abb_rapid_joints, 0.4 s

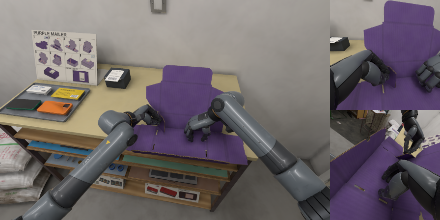R joints 38 29 -36 90 70 -81 -45, 556 -59 871, -3 -9 -100, 1 100 -9, 30, tips 16 24 124, 26 70 125, 6 70 124, -15 70 121. L joints 5 29 -22 114 26 -47 55, 585 116 918, 18 -64 -74, -98 -16 -10, 0, tips 16 -41 122, 24 -52 124, 6 -50 125, -13 -52 121. Torso joints 687. Base. Camera 127 13 1445, 71 11 -70, 15 -99 0
T_ROB_R: MoveAbsJ [37.6,29.0,-35.9,90.3,69.6,-80.9,-44.7], vmax, fine, tool0;
T_ROB_R: g_MoveTo 29.9;
T_ROB_R: Set_thumb [16.4,23.7,123.8];
T_ROB_R: Set_index [25.6,70.2,124.7];
T_ROB_R: Set_middle [5.6,70.0,124.5];
T_ROB_R: Set_ring [-14.7,70.2,120.9];
T_ROB_L: MoveAbsJ [5.1,29.1,-22.3,113.8,26.3,-47.0,55.3], vmax, fine, tool0;
T_ROB_L: g_MoveTo 0.0;
T_ROB_L: Set_thumb [16.0,-40.8,122.0];
T_ROB_L: Set_index [23.9,-51.8,124.3];
T_ROB_L: Set_middle [5.6,-50.4,124.8];
T_ROB_L: Set_ring [-13.0,-51.9,121.2];
Set_torso [686.5];
Set_base [0.0,0.0,0.0];

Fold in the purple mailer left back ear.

T_ROB_R: MoveAbsJ [37.6,28.6,-37.0,88.8,69.1,-80.8,-45.0], vmax, fine, tool0;
T_ROB_R: g_MoveTo 35.7;
T_ROB_R: Set_thumb [16.6,23.8,123.6];
T_ROB_R: Set_index [25.7,75.5,125.9];
T_ROB_R: Set_middle [5.6,76.8,126.5];
T_ROB_R: Set_ring [-15.0,70.1,120.9];
T_ROB_L: MoveAbsJ [3.2,15.3,-24.9,108.7,0.8,-44.9,64.1], vmax, fine, tool0;
T_ROB_L: Set_thumb [15.9,-41.4,121.7];
T_ROB_L: Set_index [23.9,-50.9,124.3];
T_ROB_L: Set_middle [5.6,-49.8,124.3];
T_ROB_L: Set_ring [-12.5,-51.9,121.2];
